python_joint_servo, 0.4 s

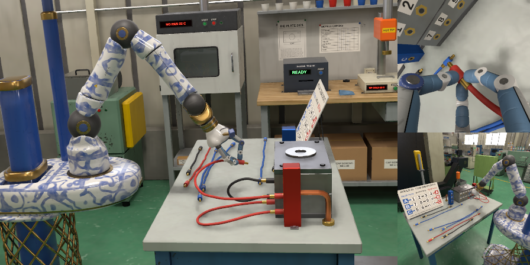R joints -10 24 -13 122 73 11 101, 571 16 955, 52 9 -85, -84 -14 -53, 9, tips 0 -16 142, 11 2 143, -11 3 143. Torso joints 558. Base. Camera 542 -1727 1525, -5 97 -26, 100 4 -6
arm.servo_j([-0.176, 0.414, -0.221, 2.129, 1.277, 0.184, 1.754])
arm.gripper.move(0.009)
arm.move_thumb(0.000, -0.016, 0.142)
arm.move_index(0.011, 0.002, 0.143)
arm.move_middle(-0.011, 0.003, 0.143)
torso.move(0.558)
base.move(0.000, 0.000, 0.000)

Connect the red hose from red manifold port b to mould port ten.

arm.servo_j([0.042, 0.418, -0.018, 2.141, 1.293, 0.005, 1.847])
arm.gripper.move(0.006)
arm.move_thumb(0.000, -0.012, 0.140)
arm.move_index(-0.011, -0.002, 0.130)
arm.move_middle(0.010, -0.001, 0.130)
